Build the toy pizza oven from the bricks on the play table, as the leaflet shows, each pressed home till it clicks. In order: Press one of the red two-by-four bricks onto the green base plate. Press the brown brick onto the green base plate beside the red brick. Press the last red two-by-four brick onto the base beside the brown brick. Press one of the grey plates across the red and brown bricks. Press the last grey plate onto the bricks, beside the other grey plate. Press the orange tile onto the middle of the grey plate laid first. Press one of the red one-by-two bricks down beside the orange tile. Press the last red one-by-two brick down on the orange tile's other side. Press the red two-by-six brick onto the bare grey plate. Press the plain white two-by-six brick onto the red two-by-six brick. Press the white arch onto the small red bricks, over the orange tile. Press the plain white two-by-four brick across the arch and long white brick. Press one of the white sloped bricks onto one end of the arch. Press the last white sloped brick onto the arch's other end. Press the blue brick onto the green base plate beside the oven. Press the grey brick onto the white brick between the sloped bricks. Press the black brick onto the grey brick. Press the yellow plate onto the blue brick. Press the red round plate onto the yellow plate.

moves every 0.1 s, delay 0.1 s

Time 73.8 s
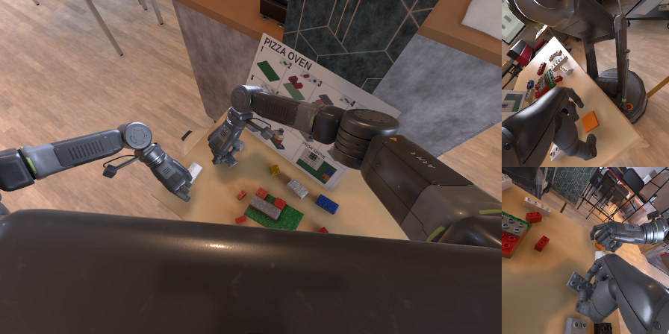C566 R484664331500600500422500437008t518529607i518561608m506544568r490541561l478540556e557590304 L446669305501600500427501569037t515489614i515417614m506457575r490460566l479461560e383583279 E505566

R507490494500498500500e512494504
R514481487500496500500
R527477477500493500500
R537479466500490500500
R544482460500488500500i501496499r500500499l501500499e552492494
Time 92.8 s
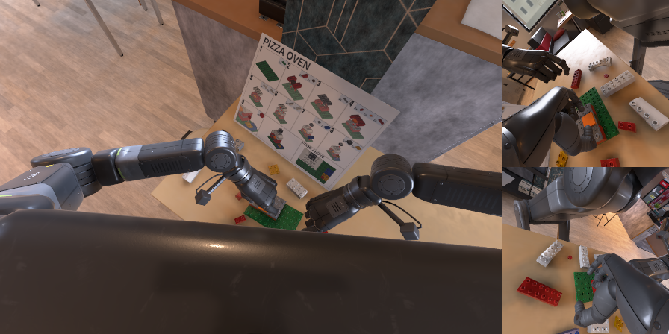C566 R546645274500600500409500458037t515511613i515583614m506543575r490540566l479539559e633569259 L506652289503600498415504553021t517478608i517428608m506456574r490460566l478461559e411602294 E505566

R460496520500492500500 L444482490500502501500
R452503524500491499500 L442486490501503501500
R449508526500490499500 L442490490501503502500
R448512526501490500500 L446496490500503502500
R449514525501490501500e447518541 L454501491
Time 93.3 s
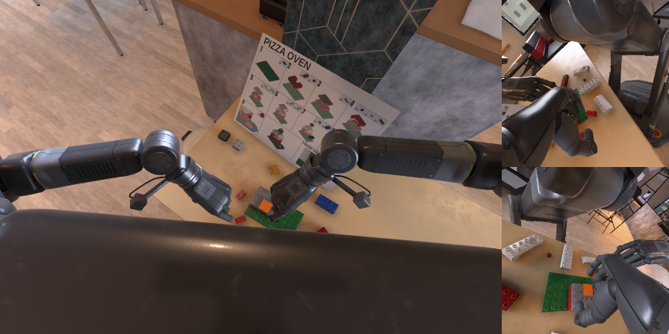C566 R524646286501600499417500444037t515511613i515583614m506543575r490540566l479539559e617579281 L476644284501600500418501557025t516481606i516425608m507457574r490460566l478461559e386586283 E505566

R450517524500490501500e445516535 L469507494500501501500
R451520525501491500500e443516528 L483512496500501501500
R457523522501492500500e447515518 L494509499
R465524518500493501500e455514511
R478523511500495501500
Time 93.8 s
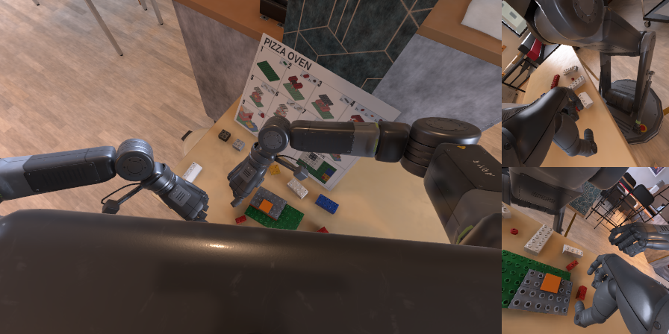C566 R499658299501600500428500431037t515511613i515583614m506543575r490540566l479539559e589588298 L464648282500600500419500558025t516481606i516425608m507457574r490460566l478461559e378577274 E505566

R490519505
R497511502
R500503501501500500500
R501499500
R501499500
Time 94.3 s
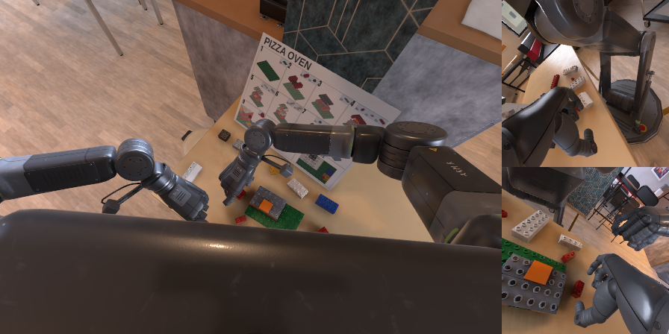C566 R495664301500600500430500429037t515511613i515583614m506543575r490540566l479539559e579592299 L464648282500600500419500558025t516481606i516425608m507457574r490460566l478461559e378577275 E505566

hold
hold
R502499499 L502500499
R503500499
hold
L502499500
